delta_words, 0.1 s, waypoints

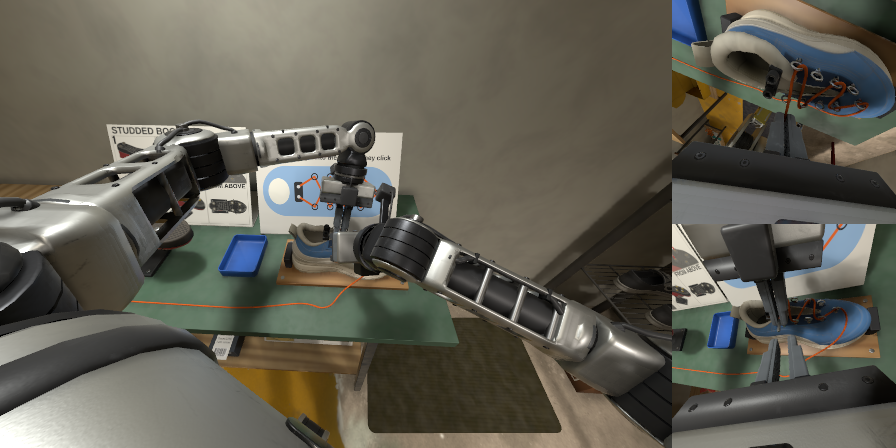R 25 359 301, -26 73 64, 97 18 18, 12. L 8 383 357, -15 89 -43, 98 18 3, 3. Base. Head 29 45. Camera 531, 0 70 71, 100 0 0

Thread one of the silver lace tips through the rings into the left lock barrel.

R right 25 down 10 near 30 tipaway 7 ccw 20 tipleft 2 L left 4 up 6 away 2 tipaway 13 cw 3 close 3 E499500
